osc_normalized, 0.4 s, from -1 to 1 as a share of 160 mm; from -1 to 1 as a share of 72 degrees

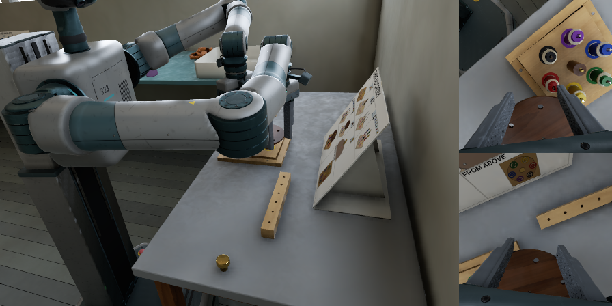R 569 51 133, 1 -1 -100, -66 -75 0, 70. L 443 157 132, -1 0 -100, 65 76 -1, 71. Base. Camera 579 -788 583, -16 85 -50, 99 13 -10

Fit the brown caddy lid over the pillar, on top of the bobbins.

[-0.058, 0.462, -0.008, -0.001, -0.002, 0.019, -0.10, -0.075, 0.443, -0.006, -0.003, 0.000, 0.023, -0.10, 0.000, 0.000, 0.000]
